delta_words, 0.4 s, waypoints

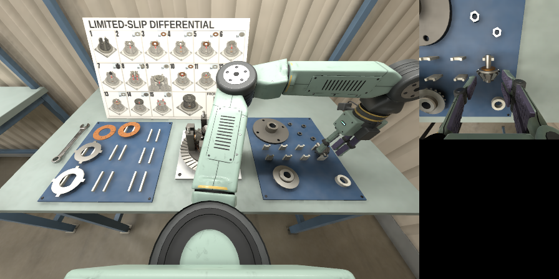R 424 396 291, 0 100 0, 100 0 -1, 49. Base. Head 0 50. Camera 459, 0 77 64, 100 0 0

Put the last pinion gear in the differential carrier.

R down 16 tipaway 0
